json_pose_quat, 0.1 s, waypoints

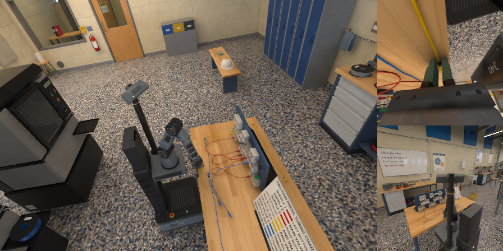R 284 -84 19, 4 39 -92, -100 10 0, 12. Base. Camera 216 -1064 1327, 4 76 -65, 97 -19 -15
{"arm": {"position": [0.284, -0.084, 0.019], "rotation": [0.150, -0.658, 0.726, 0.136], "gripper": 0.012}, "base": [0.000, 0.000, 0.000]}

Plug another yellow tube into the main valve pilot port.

{"arm": {"position": [0.284, -0.084, 0.016], "rotation": [0.151, -0.660, 0.723, 0.139], "gripper": 0.000}, "base": [0.000, 0.000, 0.001]}
